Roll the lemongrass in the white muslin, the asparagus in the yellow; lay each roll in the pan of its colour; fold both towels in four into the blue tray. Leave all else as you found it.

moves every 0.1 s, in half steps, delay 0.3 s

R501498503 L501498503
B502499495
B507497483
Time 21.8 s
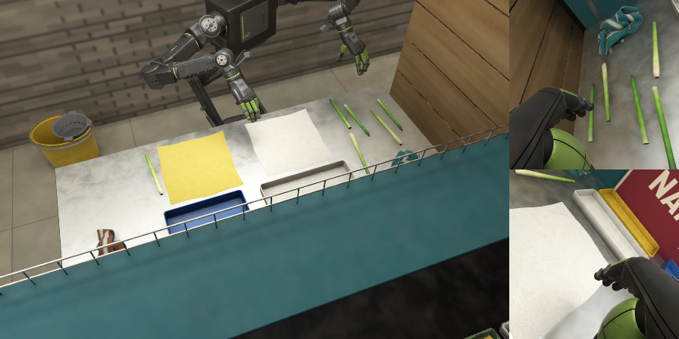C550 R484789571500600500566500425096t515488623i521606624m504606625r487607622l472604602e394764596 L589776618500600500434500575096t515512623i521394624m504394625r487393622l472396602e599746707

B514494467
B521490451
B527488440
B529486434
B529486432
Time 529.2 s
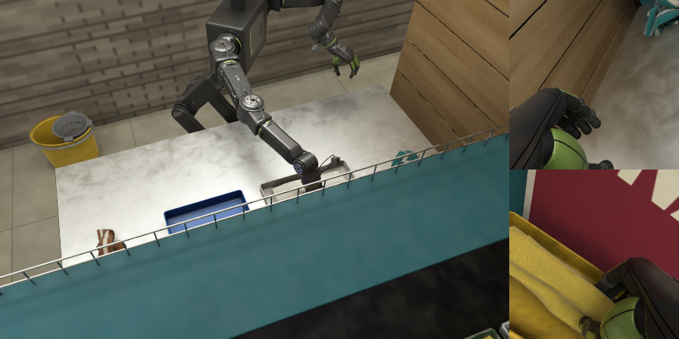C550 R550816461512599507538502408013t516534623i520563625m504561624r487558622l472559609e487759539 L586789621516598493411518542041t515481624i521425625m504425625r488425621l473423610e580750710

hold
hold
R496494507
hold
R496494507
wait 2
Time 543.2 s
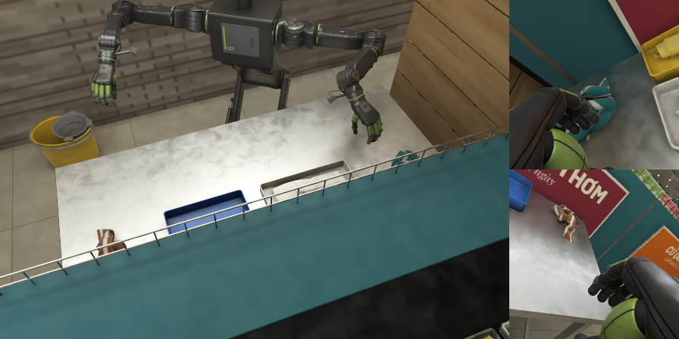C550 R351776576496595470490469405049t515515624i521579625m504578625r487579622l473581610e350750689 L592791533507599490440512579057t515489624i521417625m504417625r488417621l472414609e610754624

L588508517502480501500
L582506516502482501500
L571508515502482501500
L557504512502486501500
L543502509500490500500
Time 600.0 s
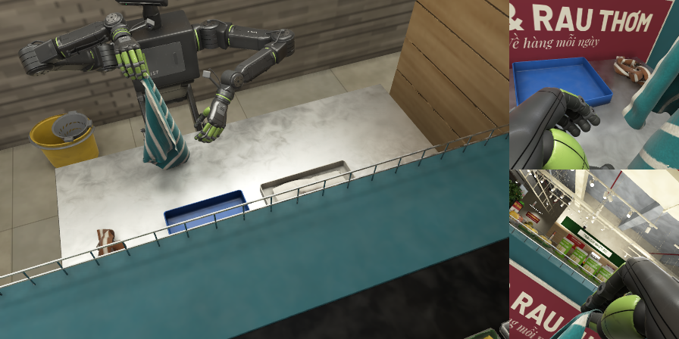C550 R405705521530567432526426438000t516540625i521550626m505548625r488547622l472549610e312712554 L438776529429569487486503599050t515485624i521421626m504421625r488420622l473419610e519747618

L484484462493536505500t500495500i500504500m500502500r500501500
L484486462493536505500t500499500i500501500m500501500l500501500
L479490467495534504500t500501500m500501500r500501500
L475494474495530504500t500502500e445550442
L469510486496520503500e447570454
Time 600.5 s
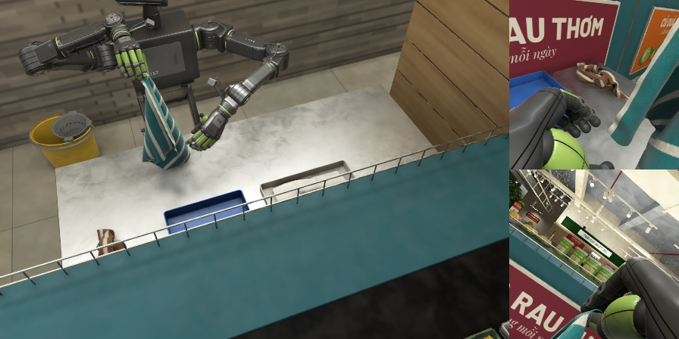C550 R405705521530567432526426438000t516540625i521550626m505548625r488547622l472549610e312712554 L435772518425566508518509598044t515482624i521423626m504423625r488422622l473420610e513755604

L461528498499512502500e458562472
L458530507499506502500e475542487
L462526512
L471522512
L478518511
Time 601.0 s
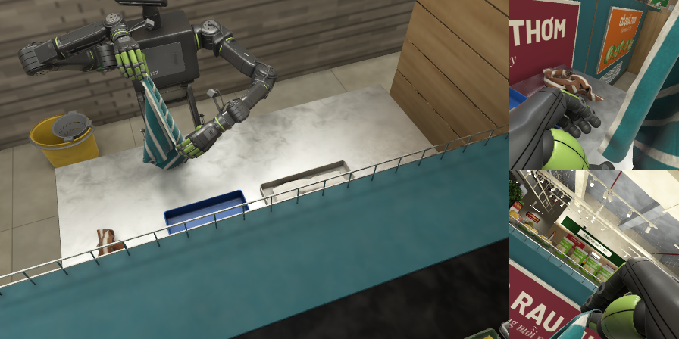C550 R405705521530567432526426438000t516540625i521550626m505548625r488547622l472549610e312712554 L427774513427564523540513591044t515483624i521424626m504424625r488423622l473420610e500768591

L487510507
hold
hold
hold
hold
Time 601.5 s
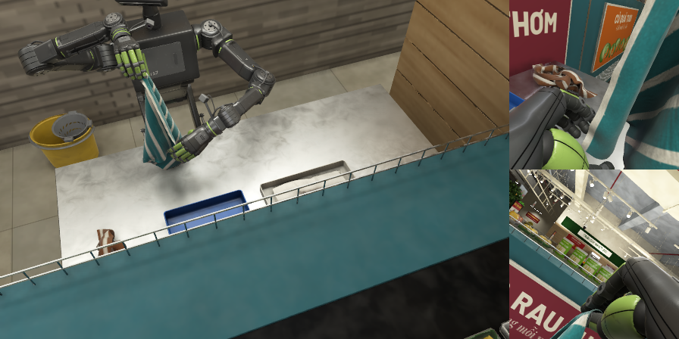C550 R405705521530567432526426438000t516540625i521550626m505548625r488547622l472549610e312712554 L420780515427564524541514590044t515483624i521424626m504424625r488423622l473420610e498773591

hold
hold
L503498504
hold
L501498503
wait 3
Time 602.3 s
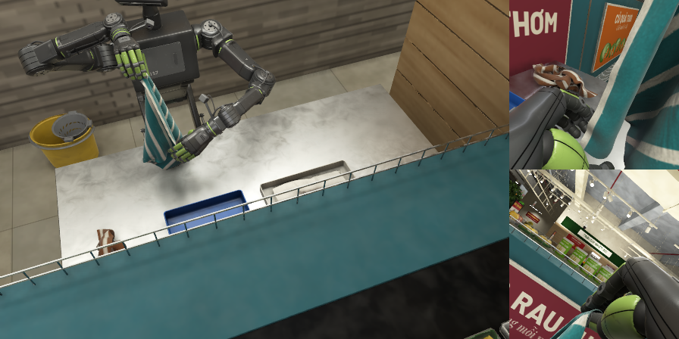C550 R405705521530567432526426438000t516540625i521550626m505548625r488547622l472549610e312712554 L420780515427564524541514590044t515483624i521424626m504424625r488423622l473420610e498773591

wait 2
Lt500495500i500506500m500505500r500505500l500503500
hold
Lt500495500i500506500m500505500r500505500l500503500
Lt500496500i500507500m500505500r500505500l500503500
Lt500496500i500506500m500505500r500505500l500503500
Lt500496500i500507500m500505500r500505500l500503500
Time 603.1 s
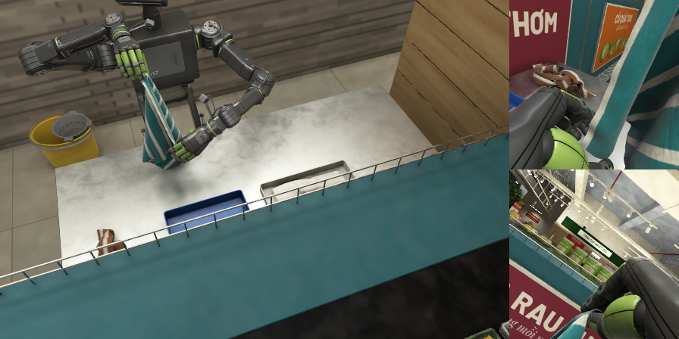C550 R405705521530567432526426438000t516540625i521550626m505548625r488547622l472549610e312712554 L420780515427564524541514590034t515478625i521430626m504429625r488428622l473423610e498773591

Lt500495500i500507500m500505500r500505500l500504500
Lt500495500i500507500m500505500r500505500l500504500
Lt500495500i500507500m500505500r500505500l500504500
Lt500495500i500507499m500505500r500505500l500505500
Lt500495500i500507499m500505500r500505500l500505500
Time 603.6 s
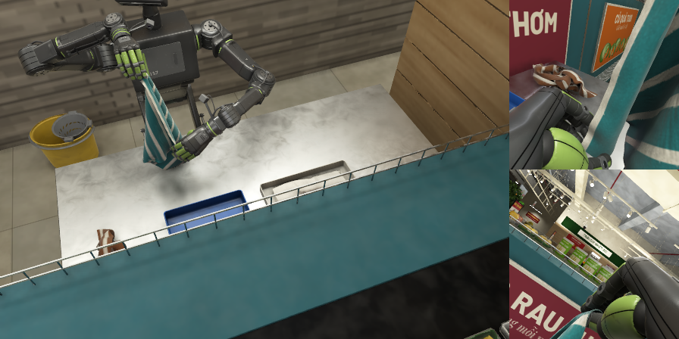C550 R405705521530567432526426438000t516540625i521550626m505548625r488547622l472549610e312712554 L420780515427564524541514590020t515472625i521440626m504436625r488435622l473428610e498773591

Lt500495500i500506499m500505500r500506500l500506500
Lt500495500i500505500m500505500r500506500l500506500
Lt500495500i500504499m500505500r500506500l500506500
Lt500494500m500505500r500506500l500506500
Lt500493499m500506499r500506500l500506500
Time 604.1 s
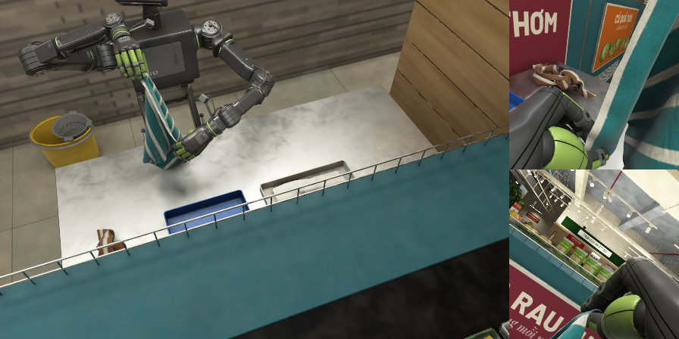C550 R405705521530567432526426438000t516540625i521550626m505548625r488547622l472549610e312712554 L420780515427564524541514590003t516465625i521450625m504444625r488444622l472437610e498773591

Lt500497499m500506500l500506499
Lt501485495i499507498m500504498l500508499
Lt502473490i498512495m501506496
Lt504462483i497518491m501509494
hold
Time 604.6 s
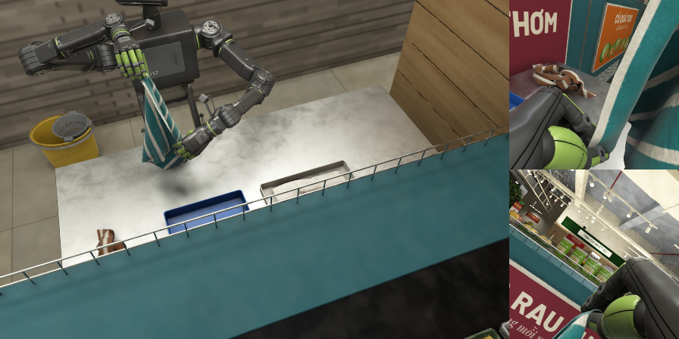C550 R405705521530567432526426438000t516540625i521550626m505548625r488547622l472549610e312712554 L420780515427564524541514590000t515465626i521452625m504450627r488452622l472447609e498773591

hold
hold
hold
Lm501507496
hold
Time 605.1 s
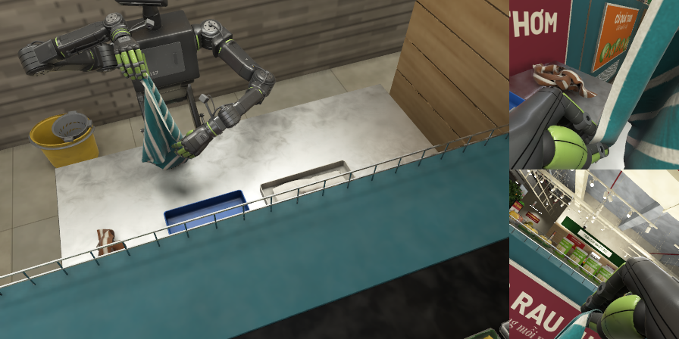C550 R405705521530567432526426438000t516540625i521550626m505548625r488547622l472549610e312712554 L420780515427564524541514590000t517461625i522449626m503451625r488453622l472451609e498773591

hold
hold
hold
hold
hold
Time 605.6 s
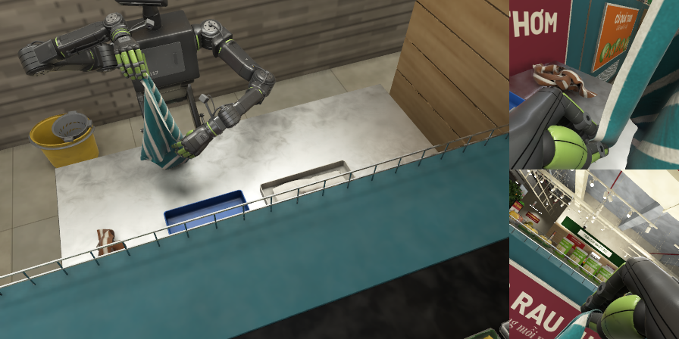C550 R405705521530567432526426438000t516540625i521550626m505548625r488547622l472549610e312712554 L420780515427564524541514590000t517460625i522449626m503452624r488453622l472451609e498773591

hold
R498500499500496500500 L507488504495498497500
R498504495500494500500 L515478506492494494500
R496510491500490500500 L523470508489490490500
R497512489500488500500 L528464510486486488500
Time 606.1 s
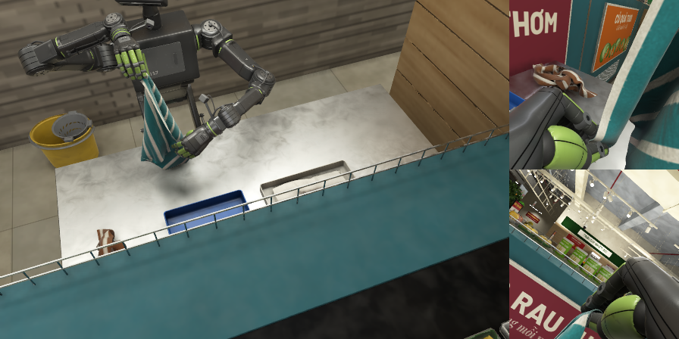C550 R405705521530567432527426438000t516540625i521550626m505548625r488547622l472549610e312712554 L420780515427564524541514590000t517460625i522449626m503452624r488453622l472451609e498773591

R497512485502486501500 L533458510484484487500
R498514483502484501500 L537456510485484485500
R495516479502484501500 L537452510483482485500
R495516479502484501500 L536452510483482485500
R497514480502484501500 L536452510486482484500
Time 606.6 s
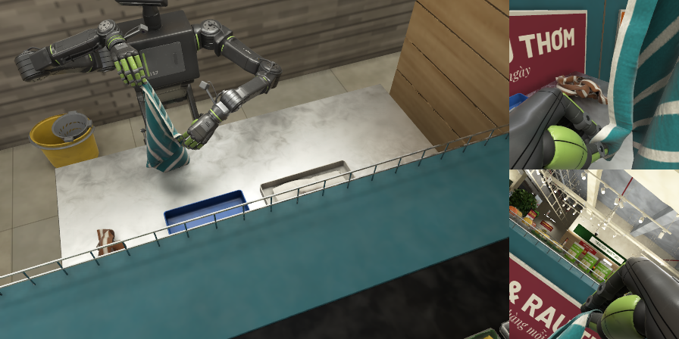C550 R405709517536568436534427441000t515540625i521550626m505548625r488547622l472549610e307718553 L428771516432573507532521592000t517460625i522449626m503452624r488453622l472451609e505767596

R498510478502482501500 L536452510486482484500
R498510474502482501500 L537452508486480484500
R498508474502482501500 L537452508488480485500
R499510472501480503500 L537450506488478485500
R501508471503480504500e493510501 L536450505488480485500
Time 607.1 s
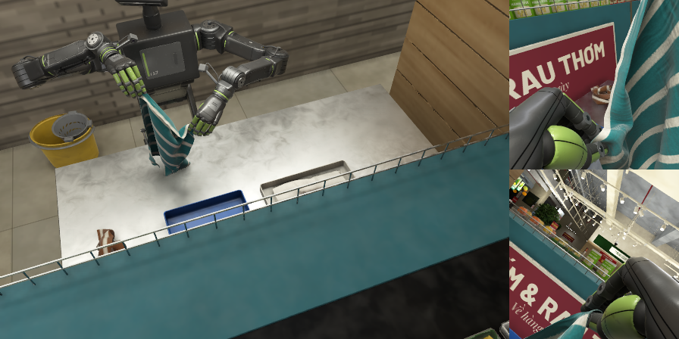C550 R404713511545570444544428446000t515540625i521550626m505548625r488547622l472549610e301726553 L438759517444582485520531593000t517460625i522449626m503452624r488453622l472451609e512757604

R501506471504482502500 L536448505488480485500
R500502478502486501500 L536450505489478483500
R500502482500490500500 L536450505489478483500
R500500487500492500500 L534450504488478485500
R501500489502492501500 L534448504490478484500
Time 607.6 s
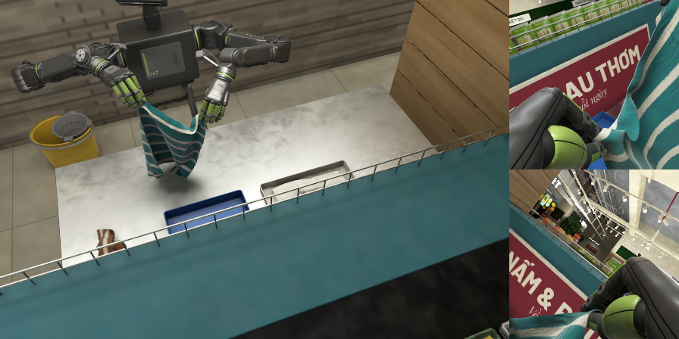C550 R405716503552572454554431452000t515540625i521550625m505548625r488547622l472549610e298730553 L449747517461586466507539592000t517460625i522449626m503452624r488453622l472451609e515747609

R501500489501492503500 L534450504490478484500
R501500489500492500500 L534450504490478484500
R501500489500492500500 L534452504490476484500
R501500489502492501500 L532452503492476485500
R501500489501492503500 L532452503492478485500
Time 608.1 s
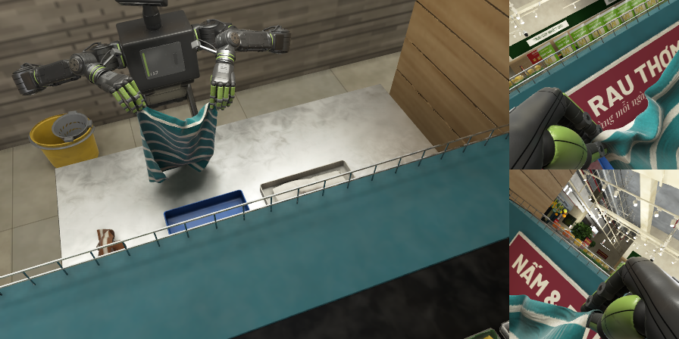C550 R405717499555573459558432456000t515540625i521550625m505548625r488547622l472549610e299731551 L459734517483586452494548588000t516460625i522449626m503452624r488453622l472451609e515739611

R501500489499492502500 L529456504494480486500
R502500492500492500500 L526460502494480486500
R501500494 L521468502495484488500
R500500496500496500500 L514476503497488492500
L509486505
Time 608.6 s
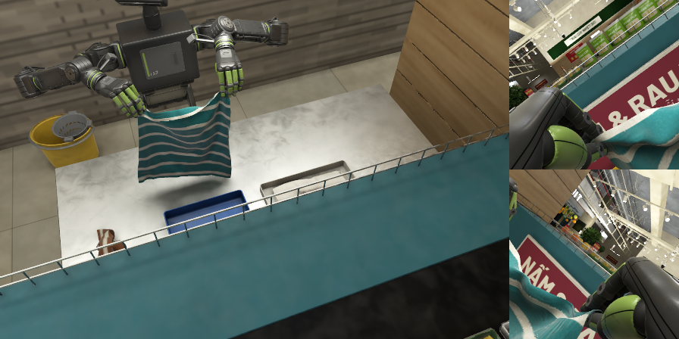C550 R405717495557574463562432461000t515540625i521550625m505548625r488547622l472549610e301733550 L468722517506583445484555582000t516460625i522449626m503452624r488453622l472451609e513731611

L503492504498498499500
hold
hold
hold
hold
